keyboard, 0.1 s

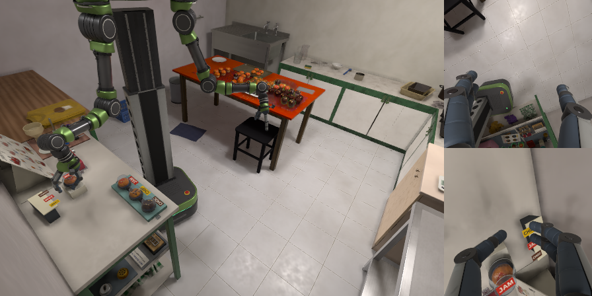R -677 857 714, -20 89 -40, -69 -42 -59, 37, tips 0 -27 146, 12 27 147, -12 27 147. L 319 854 1340, 3 100 -1, 32 -2 -95, 126, tips 0 75 145, 12 -74 147, -12 -74 147. Base. Camera 1022, 3 63 78, 100 -5 0

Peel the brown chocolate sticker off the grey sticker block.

R> a23 f1 w4 q1 j1
